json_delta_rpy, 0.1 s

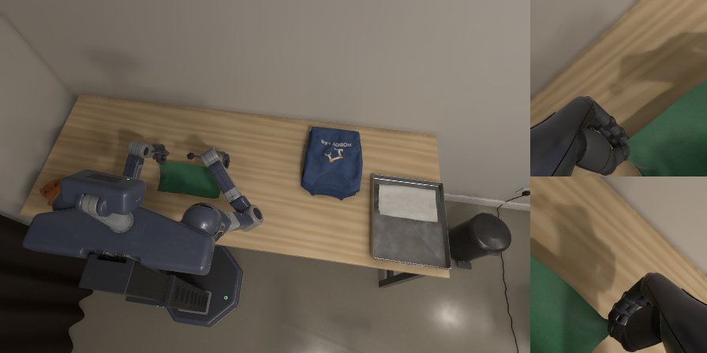R 474 -123 93, -23 0 -97, 97 0 -23, 0, tips 15 35 123, 21 49 125, 4 49 125, -12 47 122, -28 49 109. L 475 158 93, -22 0 -97, -97 1 22, 0, tips 15 -35 124, 21 -49 125, 4 -47 125, -13 -47 122, -28 -49 109. Base. Camera -171 -457 1460, 42 7 -91, 13 -99 -1

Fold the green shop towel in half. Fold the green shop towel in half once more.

{"right": {"position": {"x": 10.5, "y": 0.4, "z": -8.4}, "rotation": {"roll": 0.0, "pitch": 1.7, "yaw": -0.2}}, "left": {"position": {"x": 10.7, "y": -0.3, "z": -8.2}, "rotation": {"roll": 0.1, "pitch": 1.7, "yaw": 0.0}}}
